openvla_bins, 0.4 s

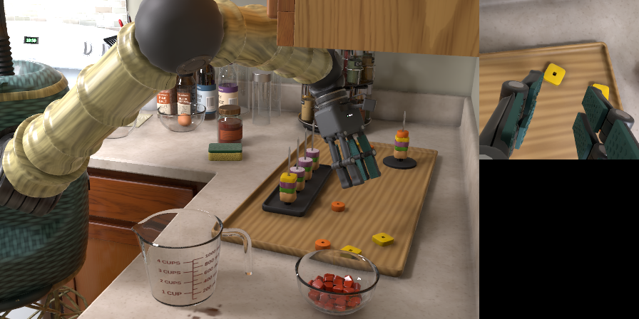R 241 30 1154, 33 94 -4, -74 24 -63, 43. Base. Camera 1490, 0 -93 -36

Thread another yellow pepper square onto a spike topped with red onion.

163 173 110 129 159 141 99 128 128 128
